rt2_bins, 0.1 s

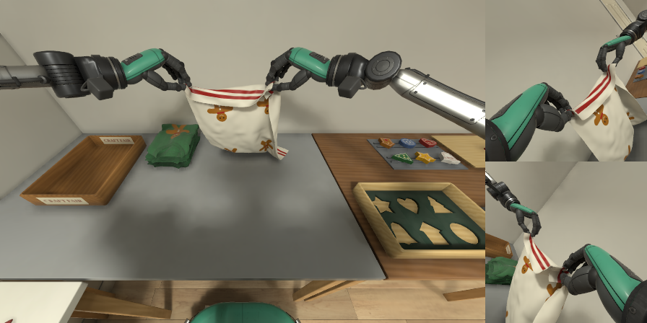R 601 -82 324, 43 57 -71, 42 57 71, 0, tips 16 43 121, 21 59 125, 4 58 124, -13 54 122, -28 56 109. L 600 155 322, 48 -51 -71, -50 51 -70, 0, tips 16 -46 121, 20 -57 125, 5 -55 123, -13 -52 122, -28 -54 109. Base. Head 0 36. Camera 150 0 481, 71 0 -70, 0 -100 0

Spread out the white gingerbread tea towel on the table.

0 122 131 121 126 129 133 255 128 128 128 128 128 128 128 128 128 128 128 128 128 128 128 122 131 122 129 129 125 254 128 128 128 128 128 128 128 128 128 128 128 128 128 128 128 128 128 128 128 128
